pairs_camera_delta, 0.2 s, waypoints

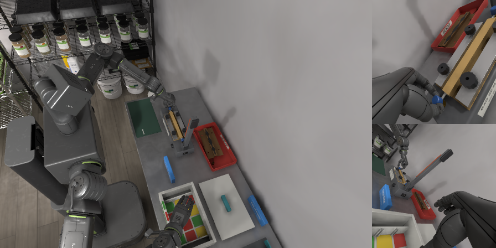R -22 342 912, 11 20 97, 37 -92 15, 81, tips 13 -11 103, 18 89 104, 3 89 105, -11 90 102, -24 88 86. L -98 -96 1368, -7 59 80, -100 -4 -6, 3, tips 13 -29 104, 15 -51 105, 6 -37 55, -8 -33 49, -18 -33 44. Base. Camera 1978, 7 -59 -80

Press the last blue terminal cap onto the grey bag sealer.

R: position x=+0 y=+0 z=+0 thumb thumb_x=+0 thumb_y=+0 thumb_z=+0 index index_x=+0 index_y=+0 index_z=+0 middle middle_x=+0 middle_y=+0 middle_z=+0 ring ring_x=+0 ring_y=+0 ring_z=+0 little little_x=+0 little_y=+0 little_z=+0 | L: position x=+0 y=-1 z=-3 rotation rx=+0.0 ry=-0.1 rz=-0.4 grip=-3 thumb thumb_x=+2 thumb_y=-13 thumb_z=-5 index index_x=+1 index_y=+15 index_z=-6 middle middle_x=+0 middle_y=+0 middle_z=-2 ring ring_x=-1 ring_y=-1 ring_z=-1 little little_x=+0 little_y=-1 little_z=-1 | base forward=+0 left=+0 turn_left=+0.1
